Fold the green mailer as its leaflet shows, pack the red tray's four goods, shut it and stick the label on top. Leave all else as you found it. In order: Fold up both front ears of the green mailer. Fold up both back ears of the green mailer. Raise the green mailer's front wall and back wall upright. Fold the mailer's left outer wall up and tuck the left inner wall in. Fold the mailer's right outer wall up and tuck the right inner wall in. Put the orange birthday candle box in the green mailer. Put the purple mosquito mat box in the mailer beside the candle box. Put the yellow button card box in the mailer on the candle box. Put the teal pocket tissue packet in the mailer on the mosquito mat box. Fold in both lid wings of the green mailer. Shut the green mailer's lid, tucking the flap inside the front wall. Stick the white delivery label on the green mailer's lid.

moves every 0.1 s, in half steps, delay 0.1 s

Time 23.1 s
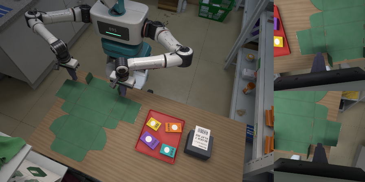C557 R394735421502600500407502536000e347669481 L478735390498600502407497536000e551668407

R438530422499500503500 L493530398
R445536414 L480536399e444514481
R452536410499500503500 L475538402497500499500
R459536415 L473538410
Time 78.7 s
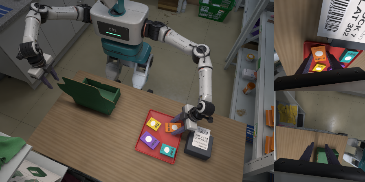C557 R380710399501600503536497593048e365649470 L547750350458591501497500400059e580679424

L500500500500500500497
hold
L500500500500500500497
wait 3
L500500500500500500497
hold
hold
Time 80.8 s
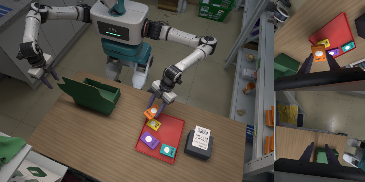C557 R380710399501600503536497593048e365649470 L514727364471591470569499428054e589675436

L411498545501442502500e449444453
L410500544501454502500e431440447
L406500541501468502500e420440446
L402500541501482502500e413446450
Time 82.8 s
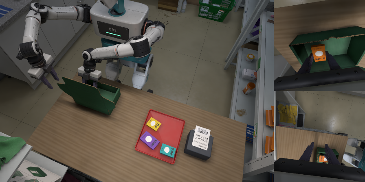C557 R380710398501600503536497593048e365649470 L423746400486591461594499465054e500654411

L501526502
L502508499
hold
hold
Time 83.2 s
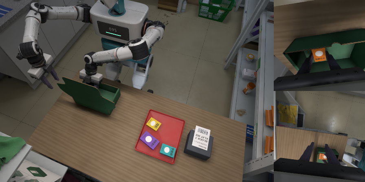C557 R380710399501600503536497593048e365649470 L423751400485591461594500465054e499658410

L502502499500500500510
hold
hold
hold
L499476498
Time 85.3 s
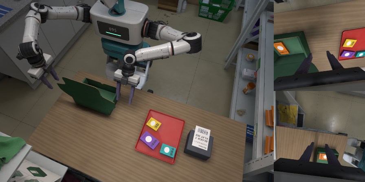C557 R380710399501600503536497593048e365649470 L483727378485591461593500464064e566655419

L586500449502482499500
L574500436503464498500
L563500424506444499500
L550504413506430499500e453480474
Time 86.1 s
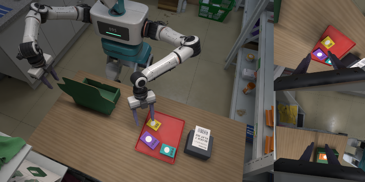C557 R380710399501600503536497593048e365649470 L508730347515593466592499539074e560657415

L532534409491430496500
L522534428491446496500e428546465
L510530465494474497500
L502522492
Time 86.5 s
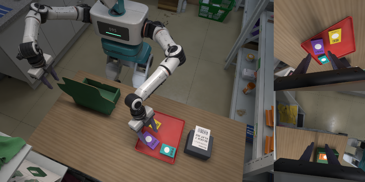C557 R380711398501600503536497593048e365649470 L514737331532591473565499576074e542663406

L499508498497500499500
hold
L497500499
hold
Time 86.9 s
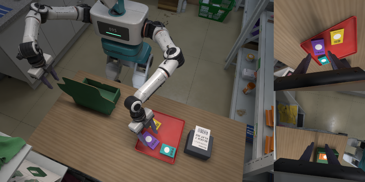C557 R380710398501600503536497593048e365649470 L515739330533590473565500576074e541665405

hold
hold
hold
L498500501
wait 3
L498534501
L497562504501500502500
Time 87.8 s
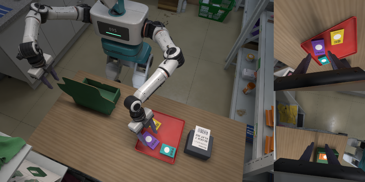C557 R380710399501600503536497593048e365649470 L514739330533590473565500576074e541665405

L499558503
L500534500
hold
L500504500
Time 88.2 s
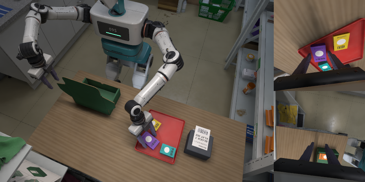C557 R380710398501600503536497593048e365649470 L514750331532591473565500576074e540670403

hold
L501500502500502500497
hold
hold
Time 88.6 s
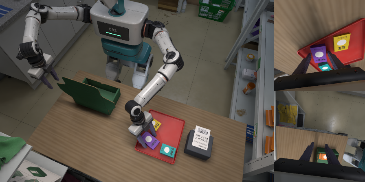C557 R380710399501600503536497593048e365649470 L514750331532591472565500576071e541670404

L500500500500498500497
hold
L500500500500500500497
hold
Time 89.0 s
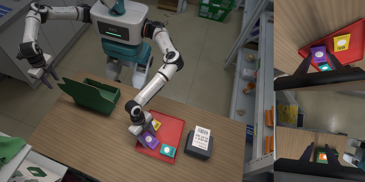C557 R380710399501600503536497593048e365649470 L514750331532591473565500576065e541670403

L500500500500500500497
hold
L500500500500500500497
hold
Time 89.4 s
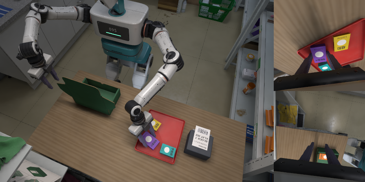C557 R380710399501600503536497593048e365649470 L514750331532591473565500576059e541670403

L500500500500500500497
hold
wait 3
L500454500
L498408501500502500500
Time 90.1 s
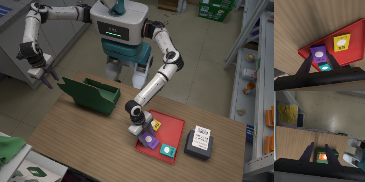C557 R380710398501600503536497593048e365649470 L514750331532591473565500576057e541670403

L494400510500510500500
L492422523500520500500
L486448540500534500500
L479470557500548500500
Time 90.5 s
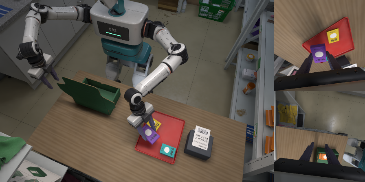C557 R380711398501600503536497593048e365649470 L512730334529591469573501568057e545662407

L474488567500558500500e571484533
L472496573502564499500
L470498577502566499500
L469498579503564501500
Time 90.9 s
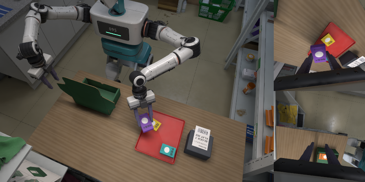C557 R380710399501600503536497593048e365649470 L506727349513590459596500529057e560658414

L469498579503564501500
L466496579503562501500
L457498575502554499500e530508520
L443498566500544500500e503494505
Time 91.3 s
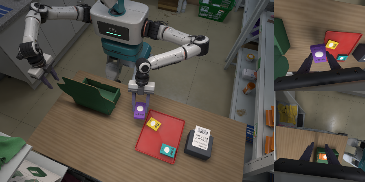C557 R380710399501600503536497593048e365649470 L499726367493590458598500483057e573662421

L427500557503528501500e472480486
L413500549503514501500e442468470
L403500543e419462463
L399500541e405462461
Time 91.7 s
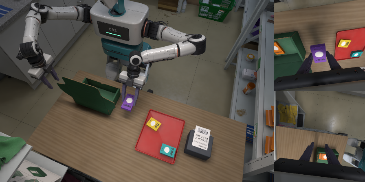C557 R380710398501600503536497593048e365649470 L479726379485591460594500465057e563656417

L398500539e399468467
L398500539e394472474
L396500540e393478482
L401504540e396484487
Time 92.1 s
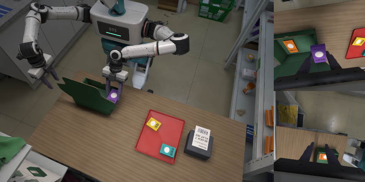C557 R380710398501600503536497593048e365649470 L456726388486591460594500465057e539649411

L424528531e416500490
L449554519
L474582507
L492596502
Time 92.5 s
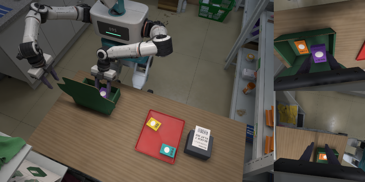C557 R380711399501600503536497593048e365649470 L444735392486591461594500465057e526650409

L501582502
L502554499
L500526500
L500508500
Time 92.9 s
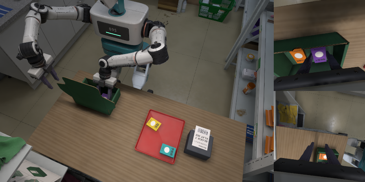C557 R380710398501600503536497593048e365649470 L444750392485591461594500465057e521659405

L500502500500502500500
hold
hold
L500500500500500500510
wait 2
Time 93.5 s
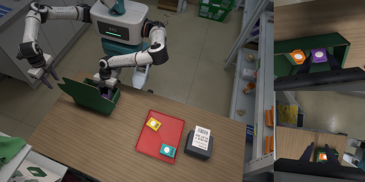C557 R380710399501600503536497593048e365649470 L444751392485591460593500464057e521659405

hold
hold
hold
L500492500
L500456500e509470511
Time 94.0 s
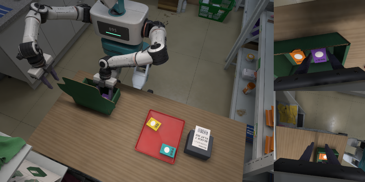C557 R380710399501600503536497593048e365649470 L444751392485591460593500464067e521659405

L502416499
L504400500
L513410495
L541440484
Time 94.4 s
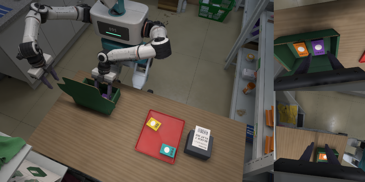C557 R380710399501600503536497593048e365649470 L444733392485591460593500464067e527650409

L569470473
L586490466e591506511
L594498463e597512517
L599500463e600522522
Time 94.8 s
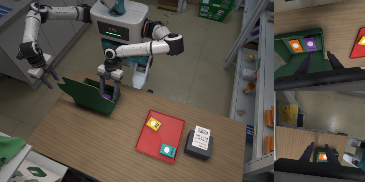C557 R380710398501600503536497593048e365649470 L457727387484591460593500464067e541650411

L598500461e598528528
L598500461e591532532
L596502462501496497505e583534534
L591500463502488499500e570532534
